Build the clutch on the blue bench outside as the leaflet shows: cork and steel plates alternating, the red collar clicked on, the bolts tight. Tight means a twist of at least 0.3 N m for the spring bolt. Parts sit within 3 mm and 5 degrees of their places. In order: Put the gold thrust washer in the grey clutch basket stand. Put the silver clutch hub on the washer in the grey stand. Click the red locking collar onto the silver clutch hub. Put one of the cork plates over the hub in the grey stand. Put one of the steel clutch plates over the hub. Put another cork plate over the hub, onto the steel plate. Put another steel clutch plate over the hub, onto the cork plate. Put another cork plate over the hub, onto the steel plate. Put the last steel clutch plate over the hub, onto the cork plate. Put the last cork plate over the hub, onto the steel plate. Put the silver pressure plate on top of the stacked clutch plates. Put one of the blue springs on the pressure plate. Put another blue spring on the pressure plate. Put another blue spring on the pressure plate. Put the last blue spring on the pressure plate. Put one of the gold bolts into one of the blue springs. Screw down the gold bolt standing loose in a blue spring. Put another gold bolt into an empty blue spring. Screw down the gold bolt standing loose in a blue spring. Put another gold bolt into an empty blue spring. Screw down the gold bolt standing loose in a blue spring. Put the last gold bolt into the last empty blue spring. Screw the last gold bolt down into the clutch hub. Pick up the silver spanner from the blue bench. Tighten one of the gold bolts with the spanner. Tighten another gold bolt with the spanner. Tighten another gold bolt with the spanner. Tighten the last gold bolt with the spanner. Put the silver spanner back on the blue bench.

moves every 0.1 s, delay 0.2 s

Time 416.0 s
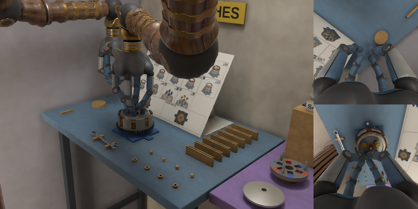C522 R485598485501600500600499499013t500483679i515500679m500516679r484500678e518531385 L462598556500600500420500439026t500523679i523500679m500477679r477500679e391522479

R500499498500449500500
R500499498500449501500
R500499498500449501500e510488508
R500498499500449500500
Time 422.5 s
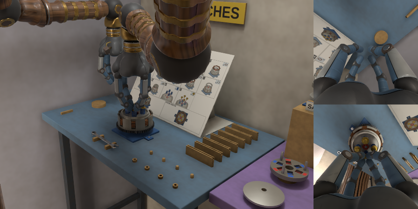C522 R485598485500600499573499431012t500484679i515501678m500516679r485500679e514533384 L462598556500600500420500439026t500523679i523500679m500477679r477500679e391522479

R500498499500450501500
R500499498500450501500i500499501
R500499498500450501500i501499501e510490507
R500499499500449501500
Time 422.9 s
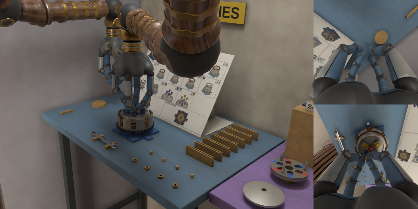C522 R485598485501600499600499501012t500484679i515500678m500516679r484500679e519531385 L462598556500600500420500439026t500523679i523500679m500477679r477500679e391522479

R501499499500449500500
R501499498500450500500
R500498498500450501500i501500500
R500498498500450501500e508489508
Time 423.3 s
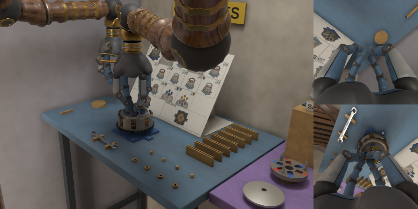C522 R485598485501600500571499570013t500484679i515500678m500516679r484500679e523528387 L462598556500600500420500439026t500523679i523500679m500477679r477500679e391522479

R500499498500450500500
R500499499500450500500
R500499499499449501500
R500499498499449501500e506487508
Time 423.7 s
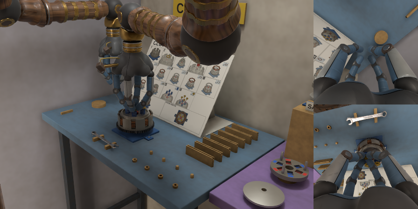C522 R485598485501600501503499600013t500484679i516500678m500516679r484500679e528525388 L462598556500600500420500439026t500523679i523500679m500477679r477500679e391522479

R500498498500450500500
R501499498501450500500
R500499499500450501500
R500499499500451501500e503487508
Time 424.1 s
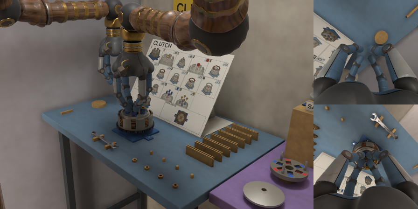C522 R485598485500600500432500574013t500484679i516500678m500516679r484500679e531521390 L462598556500600500420500439026t500523679i523500679m500477679r477500679e391522479

R500498498500452500500
R500498498500452500500
R500499498500452500500
R500499499500452500500e502487507
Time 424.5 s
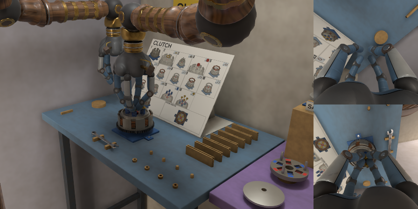C522 R485598485500600500400500508013t500484679i516500678m500516679r484500679e534517392 L462598556500600500420500439026t500523679i523500679m500477679r477500679e391522479

R500499498500451501500
R500498499500451501500
R500498498500452500500e499488507
R500499498500452500500e500484508
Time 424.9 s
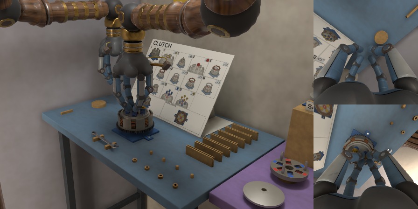C522 R485598485499600500421499439013t500484679i516500678m500516679r484500679e536513394 L462598556500600500420500439026t500523679i523500679m500477679r477500679e391522479

R500498499500452501500e502477511
R500499499500452501500e503465516
R501501499501463500500e501468514
R501504499500482500500
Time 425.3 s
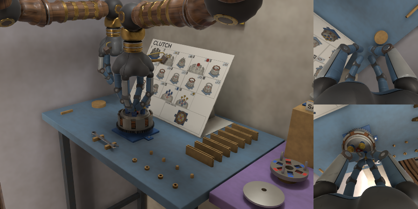C522 R485598485500600499482499402013t500484679i516500678m500516679r484500679e538502398 L462598556500600500420500439026t500523679i523500679m500477679r477500679e391522479

R499506498500507501500e491512499
R499504498500533501500e490533489
R500504497500548500500e486540485
R501504497500551500500t500499500i499501500e487529489
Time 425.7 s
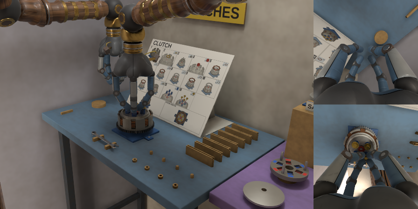C522 R485599485500600500495500400013t500484679i517500679m500517679r484501679e538505397 L462598555500600500420500439026t500523679i523500679m500477679r477500679e391522479

R500504497500550499500m499498499r500499500e490516494
R499504497500549499500e491511497
R499503497500549500500e491509498
R500503497500549500500t500501500i498502500
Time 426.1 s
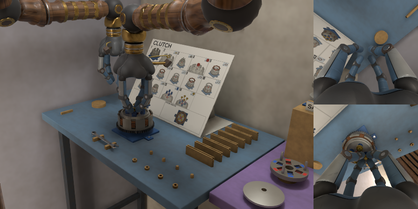C522 R485600485499600500429500430014t500483679i517499679m500517679r483500679e535513394 L462598555500600500420500439026t500523679i523500679m500477679r477500679e391522479

R500503497500550500500
R499503497500551499500
R499504497499551499500t500502500r501500500
R499504498500551500500e490507499
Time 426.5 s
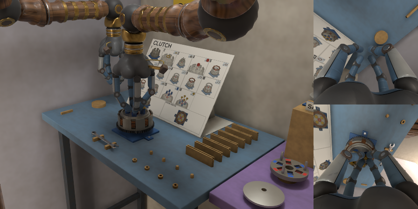C522 R486599485499600501400499496014t500483679i517500679m500517679r483500679e533517392 L462598556500600500420500439026t500523679i523500679m500477679r477500679e391521479

R499503497500551500500i497502499
R500503497500551500500m500498499r502500499
R500503498500551500500t500503498
R499503497500551500500
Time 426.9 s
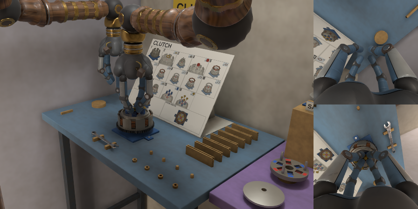C522 R485599485500600501424499566015t500482680i517500680m500517679r483500679e530521390 L462598555500600500420500439026t500523679i523500679m500477679r477500679e391522479

R499503497500552500500m499498500r503499499e489506499
R500503497500552499500t500503498i497501498
R500503497500551499500t500503498
R499503497500551500500t500503498i497500498
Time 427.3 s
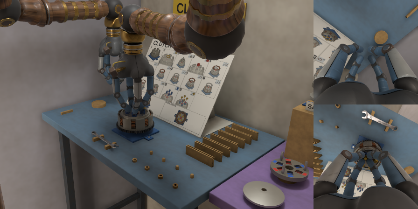C522 R485600485500600501491499600014t500483679i517501680m500517679r482501679e527525388 L462598556500600500420500439026t500523679i523500679m500477679r477500679e391521479

R500503497500551500500t500503499
R500503497500551500500t500503499m499497499r504498498
R500504497500551500500r505498498e489503500
R499503497500551500500e490502500
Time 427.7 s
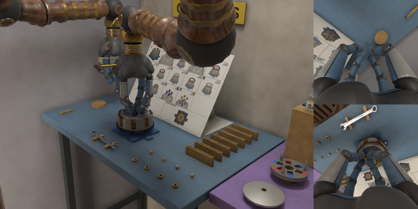C522 R485600485501600500561499579014t500483679i516500679m500517680r482501680e522528387 L462598556500600500420500439026t500523679i523500679m500477679r477500679e391521479

R499503497500551500500t500503499m499497498r505498498
R500504497500551500500m499496498
R499504497500551500500
R499503497500551499500m499496498r505498497
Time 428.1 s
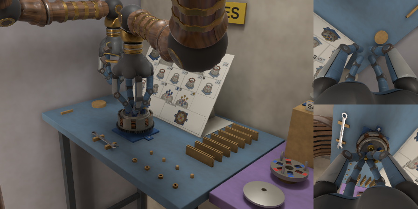C522 R486600485500600500599500516014t500484679i516501679m500517679r483500680e519530386 L462598556500600500420500439026t500523679i523500679m500477679r477500679e391521479

R499503497499551499500i497499499r506498497
R500504497500551500500m499495497e490503500
R500501496500540500500i497499499e494502499
R500496496500520500500e497500501
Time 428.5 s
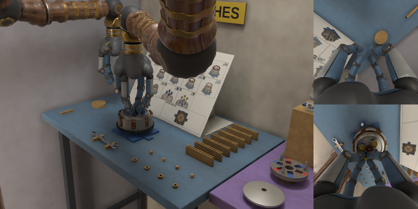C522 R485600485500600499583499444014t500484679i517501679m501518679r484500679e514532385 L462598556500600500420500439026t500523679i523500679m500477679r477500679e391521479

R500495496
R500497497t500501499m499497499r501500500
Rt500499500i498500499m500501501r497501501
Rt500498501m501503502
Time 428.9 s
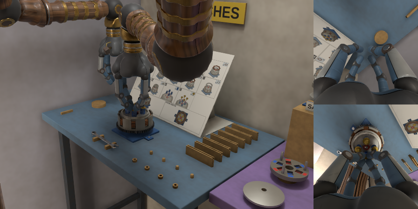C522 R485598485500600500565500424008t500486678i515500679m499513677r487499677e514533384 L462598556500600500420500439026t500523679i523500679m500477679r477500679e391522479

Ri499500499r497501501
R500499498500489500500
R500499498500468500500
R500498498500454500500i500501500
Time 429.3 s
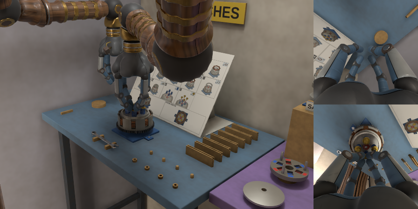C522 R485598485500600499570500428012t500484679i515500678m500516679r484500678e514533384 L462598556500600500420500439026t500523679i523500679m500477679r477500679e391522479

R500498498500450500500
R500499498500449501500i501500500e511490507
R501500498500449501500i501500501
R501499499500449501500
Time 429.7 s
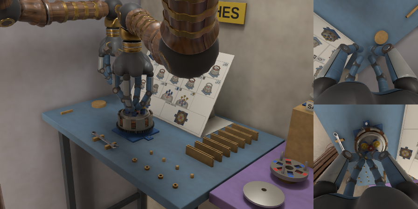C522 R485598485501600499600499493012t500484679i515500678m500516679r484500678e518531385 L462598556500600500420500439026t500523679i523500679m500477679r477500679e391522479

R500498499500449500500
R500499498500449500500
R500499498500449501500e509489507
R500498499500449501500
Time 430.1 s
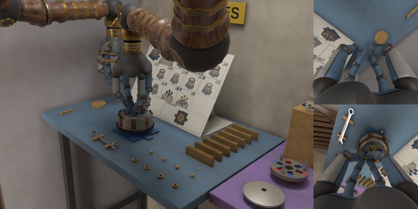C522 R485598485501600500576499565012t500484679i516500679m500516679r484500678e522529386 L462598556500600500420500439026t500523679i523500679m500477679r477500679e391522479

R501499498500449500500
R500499498500449500500
R500498499500449501500e507487508
R500499498500450501500
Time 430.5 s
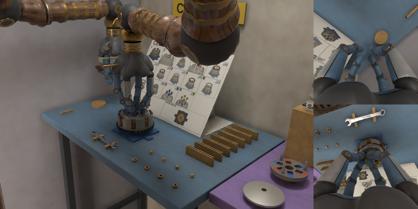C522 R485598485501600501508499600012t500484679i516500679m500516679r484500678e527526388 L462598556500600500420500439026t500523679i523500679m500477679r477500679e391522479

R500499498500451500500
R500499498500451500500
R500499499500451500500
R500498499500451500500e504487509
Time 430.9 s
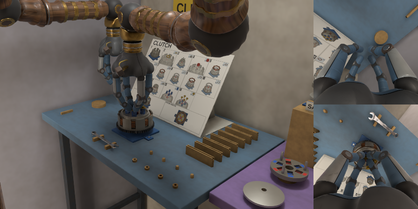C522 R485598485500600501437500578012t500484679i516500679m500516679r484500678e531522389 L462598556500600500420500439026t500523679i523500679m500477679r477500679e391521479

R500498498499451500500
R501499498500451501500
R500499499500451501500
R500499498500452500500e501487508
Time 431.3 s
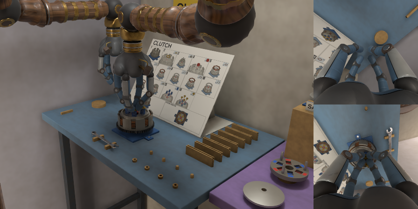C522 R485598485500600500401500515012t500484679i516500679m500516679r484500678e534518391 L462598556500600500420500439026t500523679i523500679m500477679r477500679e391522479

R500498498500452500500
R500498498500451500500
R500499498500451500500
R500499499500451501500
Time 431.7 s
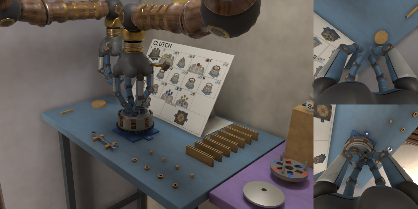C522 R485598485500600500417500444012t500484679i516500679m500516679r484500678e536513393 L462598556500600500420500439026t500523679i523500679m500477679r477500679e391522479

R500499499500451501500e499489507
R500498499500451500500
R500500498500457500500e500482509
R500504499500476501500
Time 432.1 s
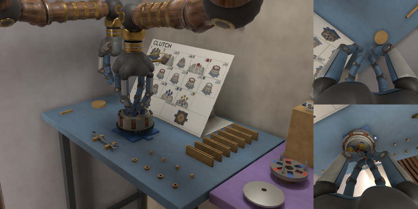C522 R485598485500600499477499403012t500484679i516500679m500516679r484500678e537509395 L462598556500600500420500439026t500523679i523500679m500477679r477500679e391522479

R501506499500499500500
R500505497500524500500e491514496
R499504497500541500500i500499500
R499504497500548500500
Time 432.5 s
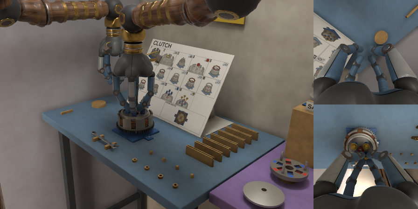C522 R486599485500600499483499401013t500484679i516500679m501516679r484500678e537508396 L462598555500600500420500439026t500523679i523500679m500477679r477500679e391522479

R499503498500549500500m499500500
R499503497500549500500r500499501
R499503497500549499500t500501499i499501499
R499503497500549499500m498499500e492507498
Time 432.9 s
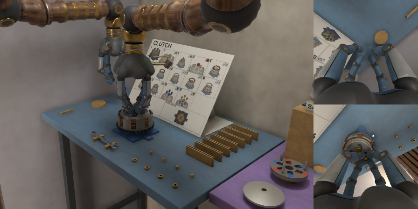C522 R486600485499600500423499437014t500483679i517499679m501517679r483501679e535513394 L462598556500600500420500439026t500523679i523500679m500477679r477500679e391522479

R499503497500549500500
R499503497500550500500r501499499
R499503497500551500500m499499499r502499499
R499503498500551500500e490507498
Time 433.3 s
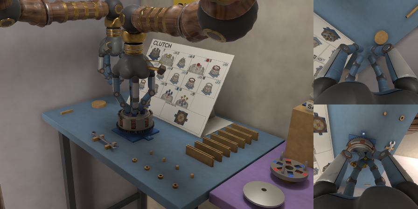C522 R485600485499600500400499505014t500483679i517499679m500517679r482500680e533517392 L462598556500600500420500439026t500523679i523500679m500477679r477500679e391522479

R500503497500551500500t500502499i498502499r502500499
R499502497500551499500m499498500
R499503498500551499500r503500499
R499503497500551500500t500502499i498501500m500498499
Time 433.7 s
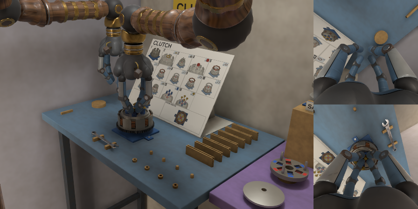C522 R486600485500600501430499572015t500483679i517500679m500517679r483500679e531521390 L462598556500600500420500439026t500523679i523500679m500477679r477500679e391522479

R500502497500551500500m500498499e490505499
R500503497500551500500r504500498
R499503497500551500500
R499503498500551500500t500503500m500497499
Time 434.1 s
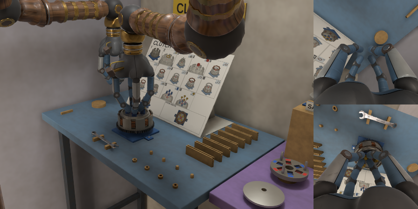C522 R486600485500600501499499600014t500483679i517500679m500517679r483500680e527524389 L462598556500600500420500439026t500523679i523500679m500477679r477500679e391522479

R499503497500551500500
R499503497500551500500t500503499m500497498e489504499
R500503498500551499500m500496498r505499498
R500503498500551499500r505499497
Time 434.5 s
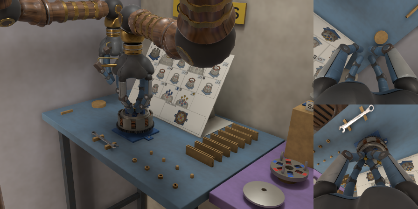C522 R485600485500600500568500574014t500484679i517501679m500518680r482501680e523528387 L462598555500600500420500439026t500523679i523500679m500477679r477500679e391522479

R499503497500551500500
R500503497500551500500i498500499
R500503497500551500500m500495498e489503500
R499503497500551499500r505499498
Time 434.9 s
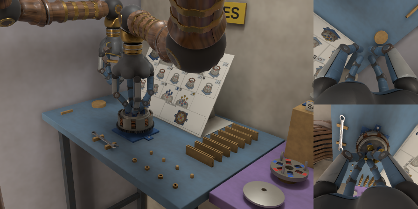C522 R485600485500600500600500498014t500484679i517501679m500518679r483500679e518530386 L462598556500600500420500439026t500523679i523500679m500477679r477500679e391521479

R499503497500551499500i497500499
R499503497500551499500
R499502497500548500500t500501499m500494497
R500498497500530500500i496500498
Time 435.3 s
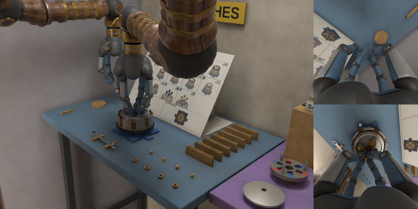C522 R485600485500600500577500437014t500484679i517500679m500518679r484500679e514532385 L462598556500600500420500439026t500523679i523500679m500477679r477500679e391521479

R500495496500511500500e500498503
R500495496m499495497
R500497497t500500501m499499500r499500501
Rt500499501i499500500m500503502r497500502
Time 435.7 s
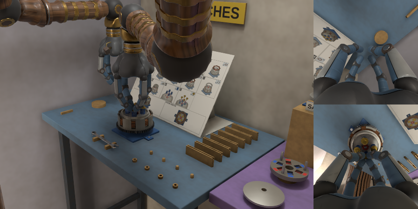C522 R485598485500600500558500419008t500485678i515500678m500512677r487499677e514534384 L462598556500600500420500439026t500523679i523500679m500477679r477500679e391522479

Ri500500499
R500499499500497500500i501500500m500503501r498501501
R500499499500479500500
R500499498500460500500
R501499498500451500500i501500501r499500500
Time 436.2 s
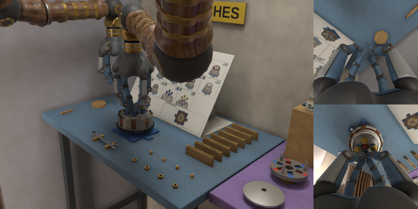C522 R485598485500600499563500422012t500484679i515500678m500516679r485500679e514533384 L462598556500600500420500439026t500523679i523500679m500477679r477500679e391521479

R501499499500450500500e510490507
R500499498500450501500
R500499498500450501500
R500498499500450501500
